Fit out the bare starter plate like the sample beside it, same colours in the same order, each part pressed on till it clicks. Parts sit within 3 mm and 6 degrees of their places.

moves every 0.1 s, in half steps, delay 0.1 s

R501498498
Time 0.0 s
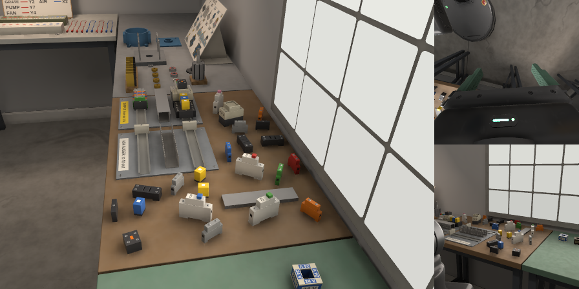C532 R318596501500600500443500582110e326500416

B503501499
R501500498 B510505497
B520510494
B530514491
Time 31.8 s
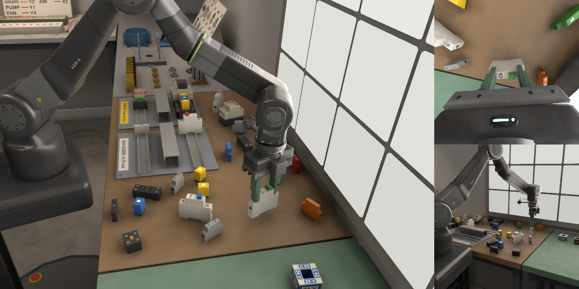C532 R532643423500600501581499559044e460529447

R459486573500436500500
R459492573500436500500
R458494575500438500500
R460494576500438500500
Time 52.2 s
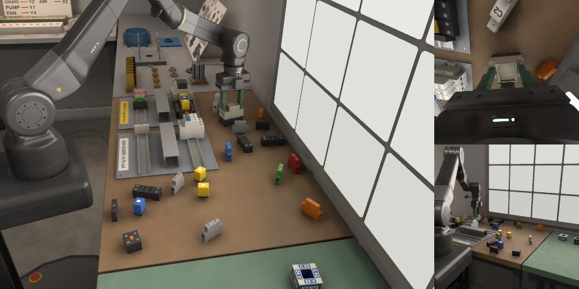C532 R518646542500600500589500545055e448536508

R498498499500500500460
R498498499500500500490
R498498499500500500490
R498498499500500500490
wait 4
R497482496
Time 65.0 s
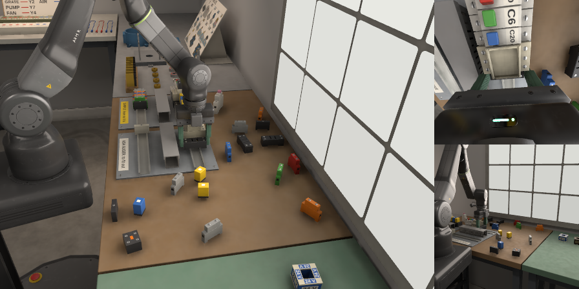C532 R487654494500600500598500520071e439517486

R498514499
R497516496
R497520496
R497528496
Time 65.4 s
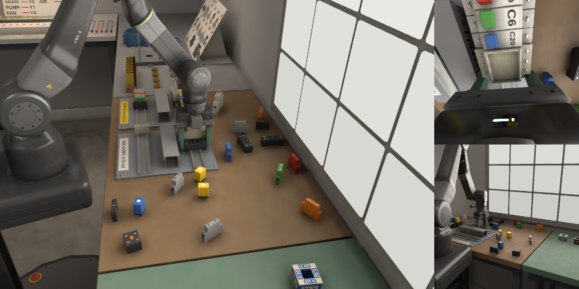C532 R487656494500600500598500520071e440518487

hold
R497526496
R497516496
R497506496
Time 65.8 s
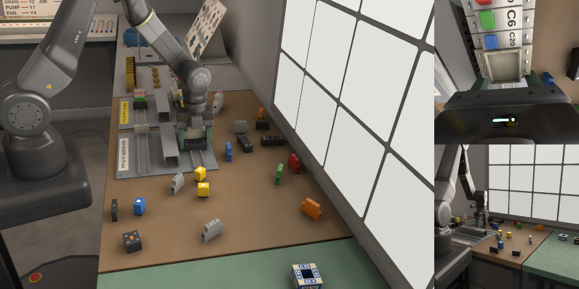C532 R487656494500600500598500520071e441518487

R497500496
R497494496
R497492496
hold
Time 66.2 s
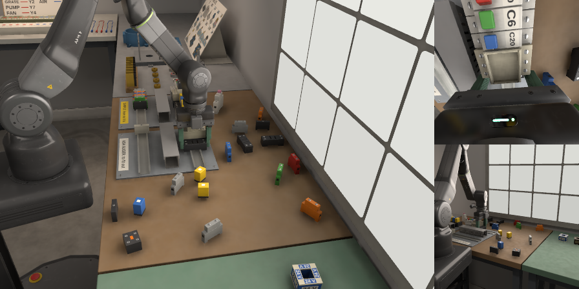C532 R487656494500600500598500520071e440518487

hold
R497492496498500499510
R497492496498500499508
hold
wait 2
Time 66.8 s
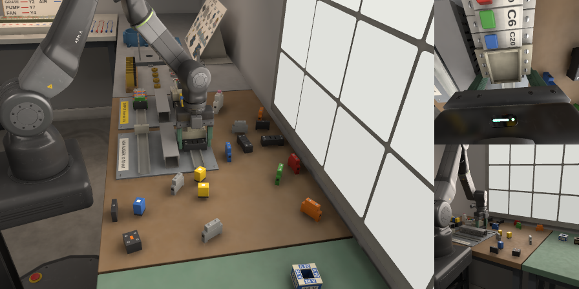C532 R487656494500600500598500520080e440518487

R500500500500500500500
R500492500
R498474499
R509460500500488500500
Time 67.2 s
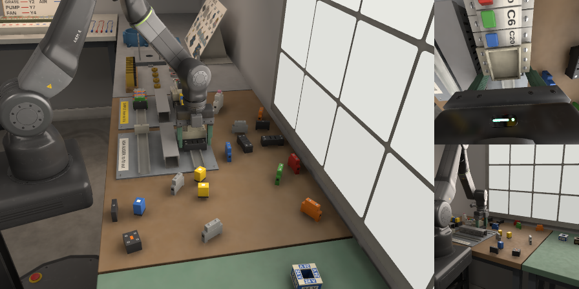C532 R487654494500600500598500520079e439517486

R527458504500466500500
R541464507500450500500
R547476508500442500500
R547486508500440500505
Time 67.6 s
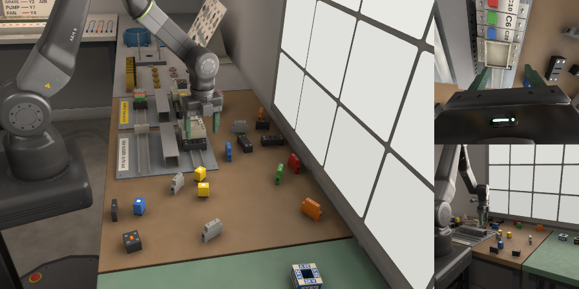C532 R494645495500600500588500547079e437515484

R547492508500438500500
R549496509501438498500
R549498509501440498500
R547500508500440500500
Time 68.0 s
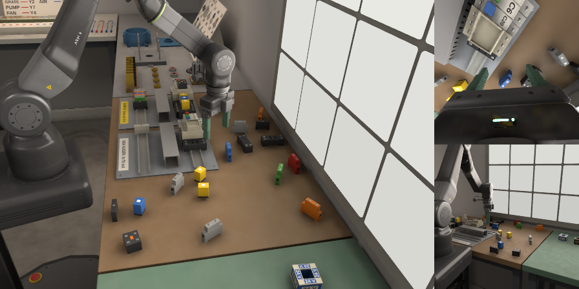C532 R506644497500600500557500582084e442518484

R547502508500438500500
R549504509500438500500
R548508511500440500500
R547512510501440498500
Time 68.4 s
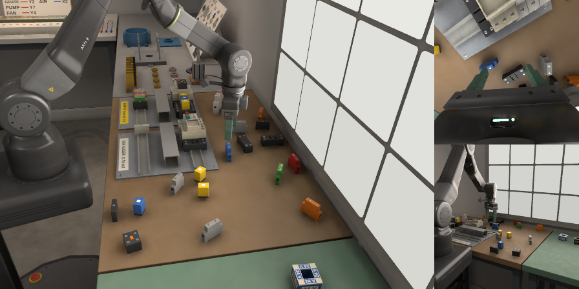C532 R517645499500600500514500599084e448523486

R546514507501442498500
R538518505501452498500
R525522504500466500500
R514516503498482499500
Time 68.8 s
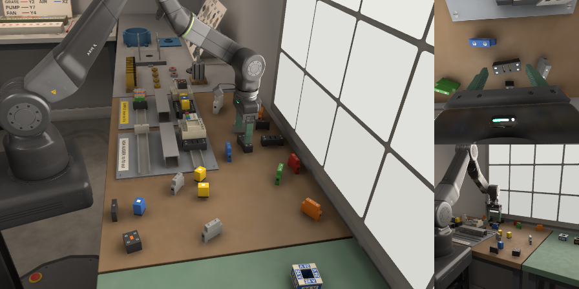C532 R526649501500600501474499597084e455530487

R504506502
R497500501501498498500
hold
hold
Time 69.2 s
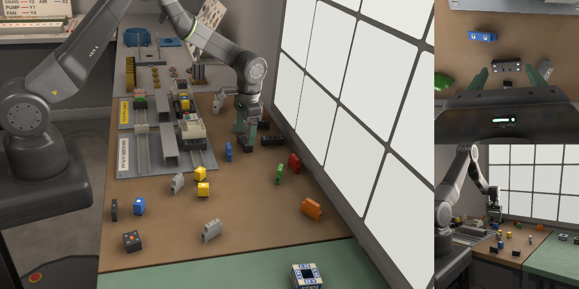C532 R527651501500600500468500595084e457532488

R500518500
R498536499
R498536499
R497522501500500500500
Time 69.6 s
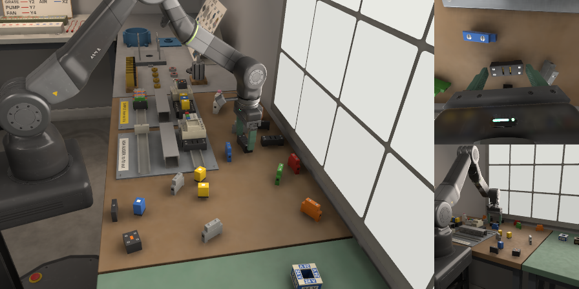C532 R527656501500600500469500595084e459535489

R497510501
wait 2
R498498499500500500460
R498498499500500500460
R498498499500500500460
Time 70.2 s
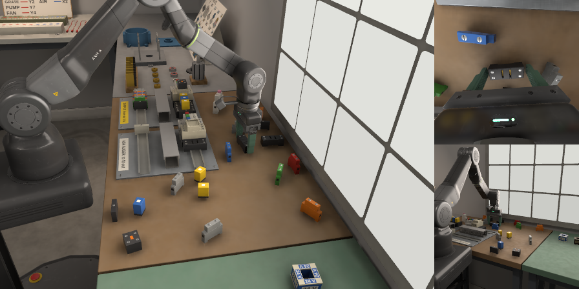C532 R527658501500600500469500595084e460536490

R498498499500500500460
R498498499500500500490
R498498499500500500490
R498498499500500500490
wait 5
R498482499500498500500
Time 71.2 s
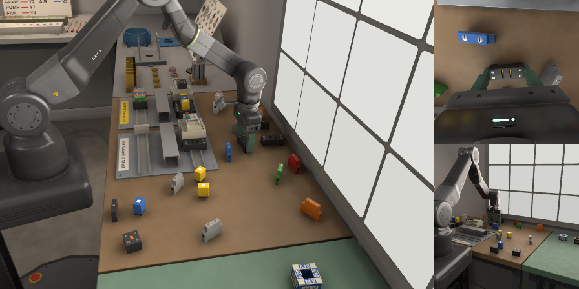C532 R527658501500600500469500595071e460536490

R493462496500494500500
R476442490501476498500
R459432484500458500500
R447434480500448500500
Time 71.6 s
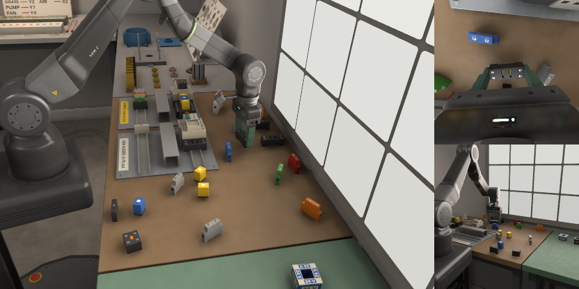C532 R525651500500600500460500592071e456531488

R444444479500442500500
R444452477500440500500
R444458477499440502500
R443466476499440502500
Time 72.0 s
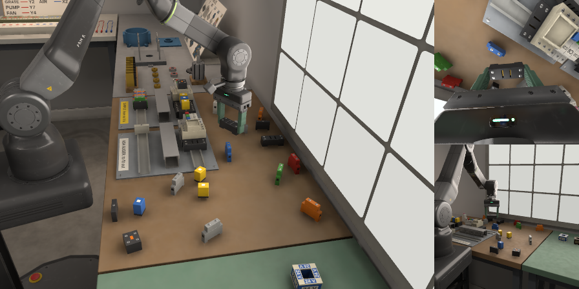C532 R513638496500600501425500567071e444519483

R443474476500438500500
R444486477500438500500
R444498477498440499500
R444518479500442500500
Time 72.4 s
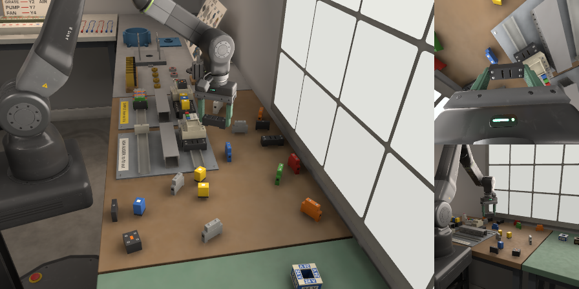C532 R501633490500600501403500525071e434512478

R445540480500444500500
R461564483500458500500
R476578490500476500500
R489566495500490500500
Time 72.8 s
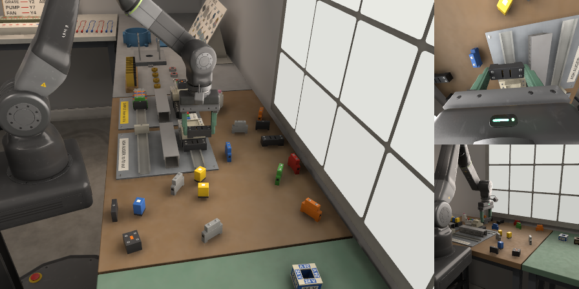C532 R490642486500600500401500485071e433511478

R496542498500496500500
R496520498
hold
hold
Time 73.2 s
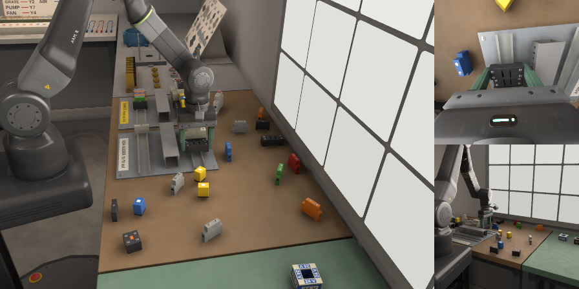C532 R489652485500600500402500480071e440516481

hold
R497506505
R497512510
R497514505
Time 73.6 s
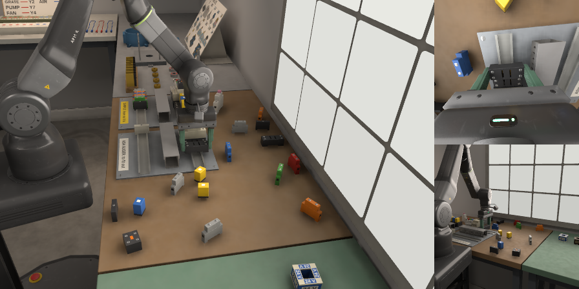C532 R489653486500600500402500480071e440516481

R497512501
R498514499
R498516499
R498522499
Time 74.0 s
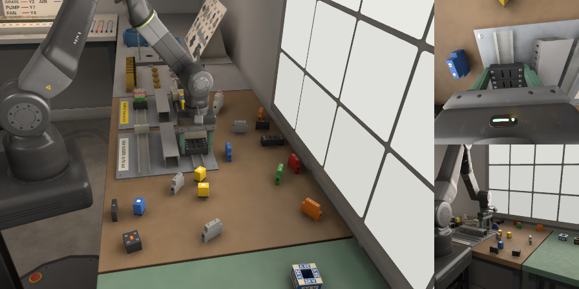C532 R489656487500600500402500480071e442518483

R498528499
R498530499
R498526499
R498518499
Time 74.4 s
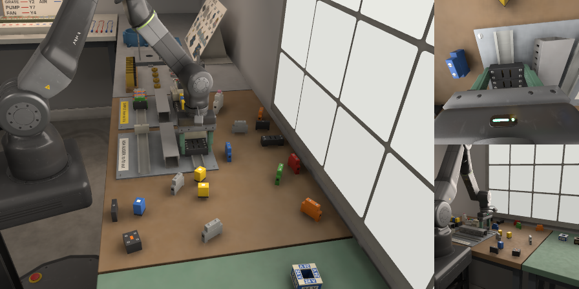C532 R489656487500600500402500480071e442518483

R498508499
R498500499
R498494499
hold
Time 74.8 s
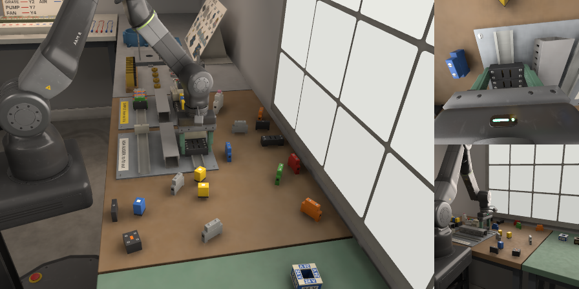C532 R489656487500600500402500480071e442518483

hold
R498494499500500500510
R498494499500500500508
hold
hold
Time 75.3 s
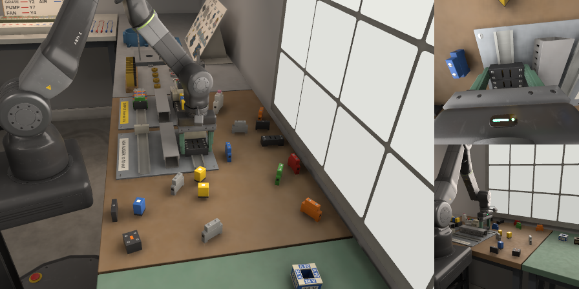C532 R489656487500600500402500480081e442518483

R498490499
R498474499
R502450501
R508428502
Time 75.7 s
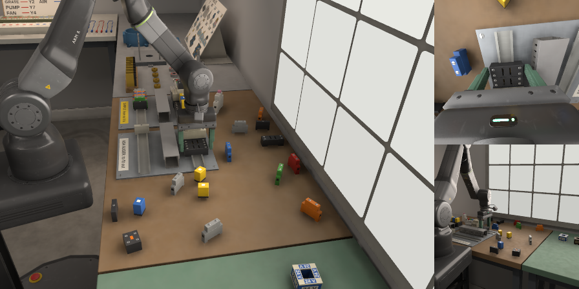C532 R489653487500600500402500480079e440516482

R531436509500502496500
R569468523501502494500
R593496533501504494500
R600508532502504492500
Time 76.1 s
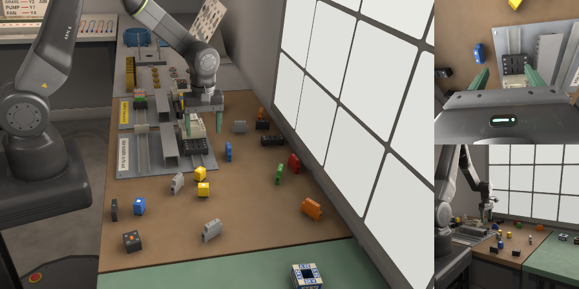C532 R497641489502600501402502481079e435513480

R598510531503502490500
R597512530503502490500
R597514530502504492500
R596516532500504491500
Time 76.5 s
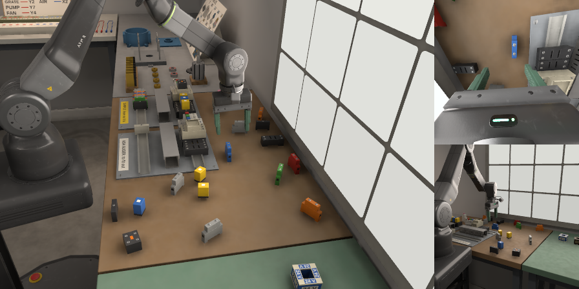C532 R520643497508600502402508483079e447522484

R594518531501504489500
R590518529503502490500
R575514524502502492500
R554510518501502494500
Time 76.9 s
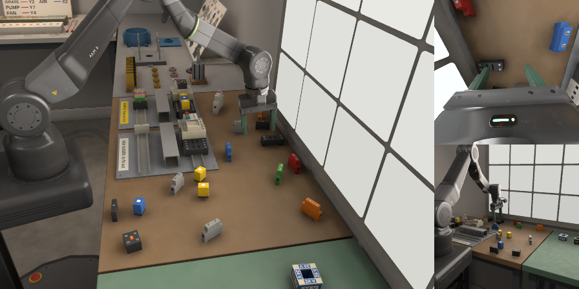C532 R541647504514599502402514486079e459534489

R532504512
hold
hold
hold
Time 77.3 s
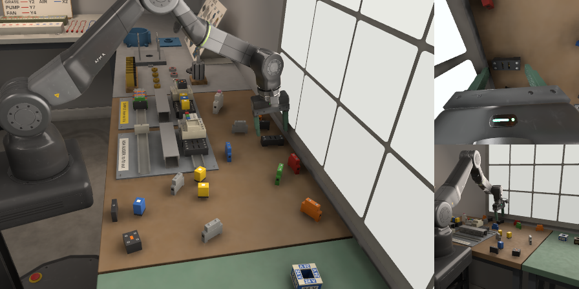C532 R549649507517599502402517487079e463540490

hold
hold
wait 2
R503514499
R504530500
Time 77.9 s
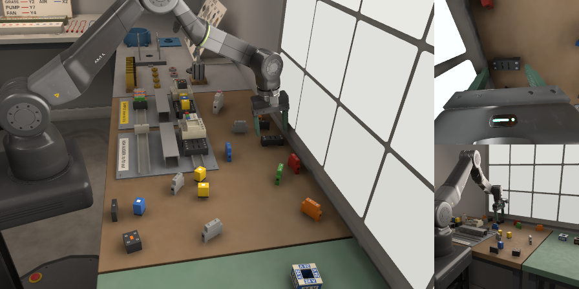C532 R549649507517599502402517487079e463540490

R504534500
R504526500
R503518499
R500510500
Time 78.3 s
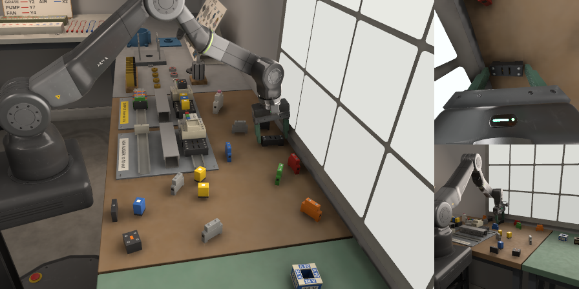C532 R551656507517599502402517487079e466544491

R494504499500502504500
R487502498499500511500
R486502497497500514500
R483504498498500517500
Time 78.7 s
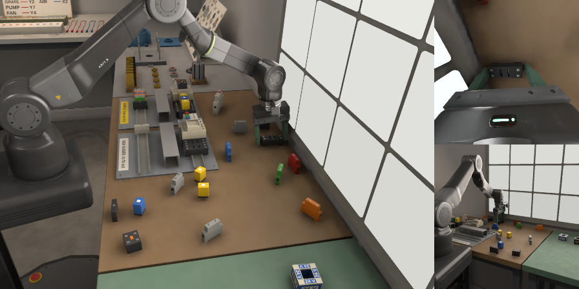C532 R549657506512599502402512487079e467546491

R485502499498500517500
R487500498498500513500
R492500498499500506500
hold
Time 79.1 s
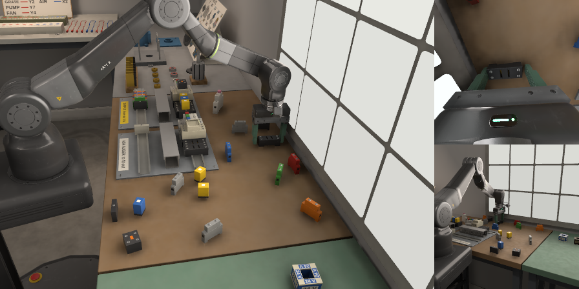C532 R547658506501600500401501487079e469549492

hold
R498498499500500500460
R498498499500500500460
R498498499500500500460
R497498501500500500460
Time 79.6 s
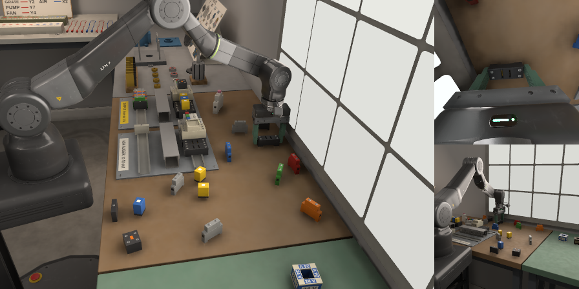C532 R547658506500600500401500487071e469550492

R497498501500500500490
R498498499500500500490
R498498499500500500490
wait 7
R496480498
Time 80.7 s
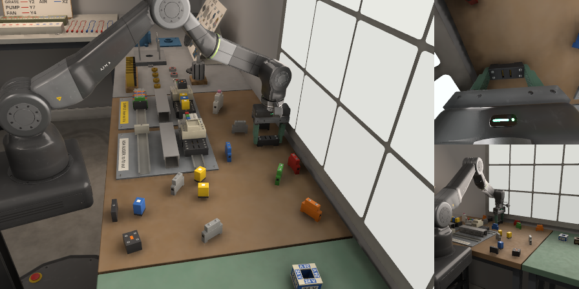C532 R547658506500600500401500487071e469550492

R491460496
R471444486
R450436475500498500500
R427442466
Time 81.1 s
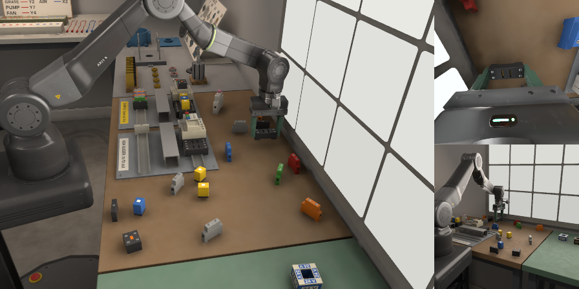C532 R542649504500600500401500487071e466544490

R415456460500496500500
R410470457
R406480456499498502500
R405490453499496502500
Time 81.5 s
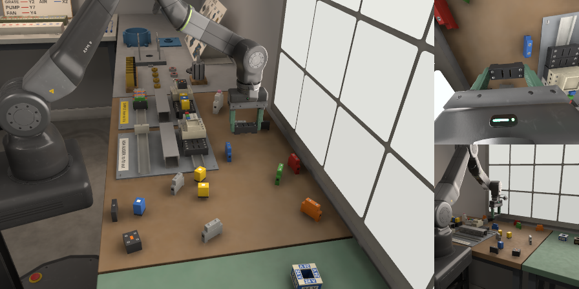C532 R524641495501600500401501485071e453527484

R405496453
R406506456500496500500
R408516456
R415530460499498502500
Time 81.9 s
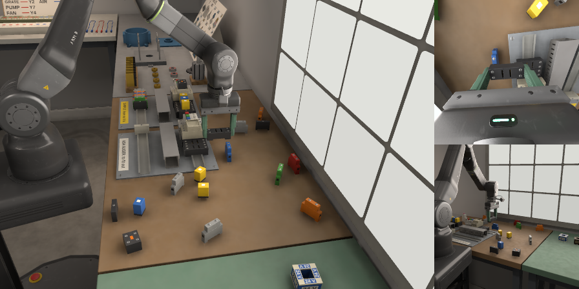C532 R503641485501600500402501482071e441516478

R427542466499498502500
R456546480
R484540492
R496522498
